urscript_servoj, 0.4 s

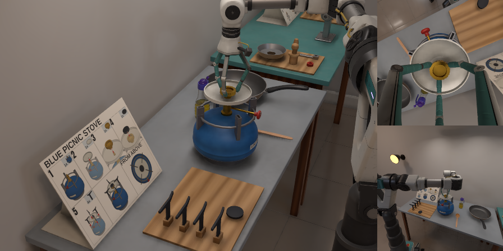R joints 30 91 -32 97 -90 87 167, 400 -522 268, -1 0 -100, 94 33 -1, 49, tips 0 -31 198, 26 15 198, -29 14 199. Torso joints 429. Base. Camera 309 1016 1089, 12 -84 -53, -99 -15 1
servoj([0.5201, 1.5889, -0.5629, 1.6948, -1.5688, 1.5233, 2.9170])
rq_move(183)
set_thumb([0.000, -0.031, 0.198])
set_index([0.026, 0.015, 0.198])
set_middle([-0.029, 0.014, 0.199])
set_torso([0.429])
set_base([0.000, 0.000, 0.0000])

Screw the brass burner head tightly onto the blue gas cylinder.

servoj([0.5198, 1.5890, -0.5628, 1.6923, -1.5654, 1.5190, 2.9247])
rq_move(179)
set_thumb([0.000, -0.032, 0.198])
set_index([0.027, 0.016, 0.198])
set_middle([-0.031, 0.015, 0.199])
set_base([0.000, 0.000, -0.0002])
